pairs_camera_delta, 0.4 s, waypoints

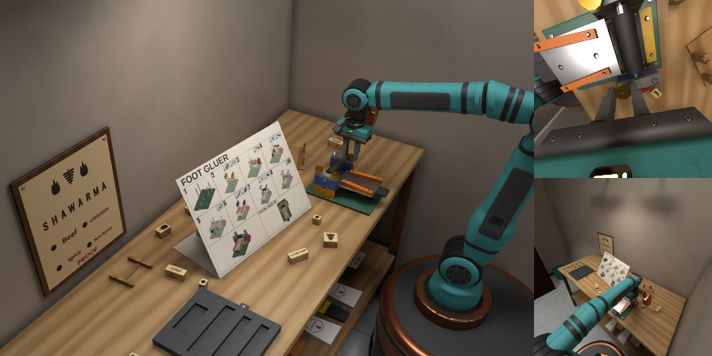R 277 -75 1834, -2 81 58, -83 -34 44, 25. Base. Camera 1110, 2 -81 -58

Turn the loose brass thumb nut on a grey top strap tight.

position x=+0 y=+0 z=+0 rotation rx=-0.3 ry=+12.0 rz=+8.6 grip=-11 | base forward=+0 left=+0 turn_left=+0.0
